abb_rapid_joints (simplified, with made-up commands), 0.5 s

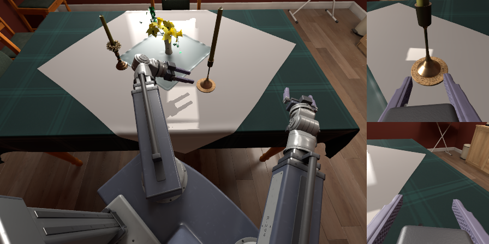R joints -16 6 3 0 -20 1, 657 9 882, 90 26 -34, 28 -96 0, 80. L joints 58 13 16 60 -90 -90, 451 428 843, 74 -45 -50, -53 -85 0, 50. Torso joints 474. Camera 9 47 1408, 37 35 -86, 69 -72 0
T_ROB_R: MoveAbsJ [-16.5,6.2,3.1,-0.4,-19.9,0.6], v10, fine, tool0;
T_ROB_R: g_MoveTo 80.0;
T_ROB_L: MoveAbsJ [58.2,13.4,15.9,59.8,-89.8,-90.0], v10, fine, tool0;
T_ROB_L: g_MoveTo 49.9;
Set_torso [473.6];

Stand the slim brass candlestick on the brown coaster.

Stop;
